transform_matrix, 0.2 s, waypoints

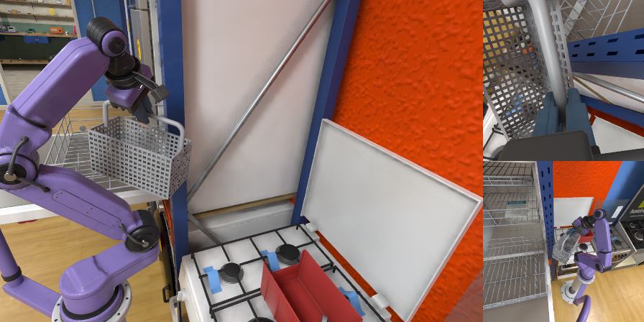R 235 -3 549, 54 19 -82, 83 -1 55, 11. Camera -257 -428 769, 83 29 -47, 36 -93 7
matrix: -0.098 0.833 0.545 0.235 0.982 -0.008 0.189 -0.003 0.162 0.554 -0.817 0.549; gripper: 0.011

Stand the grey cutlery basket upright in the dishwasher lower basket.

matrix: -0.200 0.825 0.529 0.230 0.969 0.088 0.229 0.044 0.142 0.559 -0.817 0.557; gripper: 0.000
